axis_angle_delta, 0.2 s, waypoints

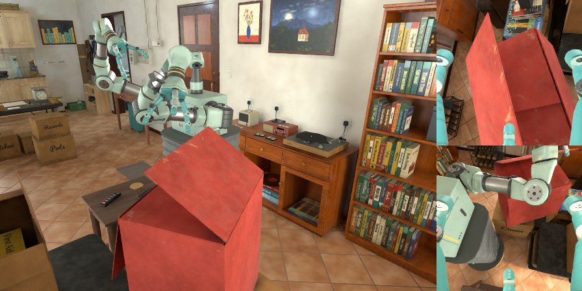R 333 -83 1559, -13 76 -63, 92 -14 -37, 142, tips 0 -82 147, 71 41 147, -71 41 147. L 450 411 1416, 48 40 -78, 60 -80 -4, 142, tips 0 82 147, 71 -41 147, -71 -41 147. Camera 927 1199 1672, -61 -70 -35, -75 66 -1

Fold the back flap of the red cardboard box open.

right position: 0.0 0.0 0.0
left position: 4.9 -1.2 -1.9; rotation: 0.96 0.13 -0.25 4.0
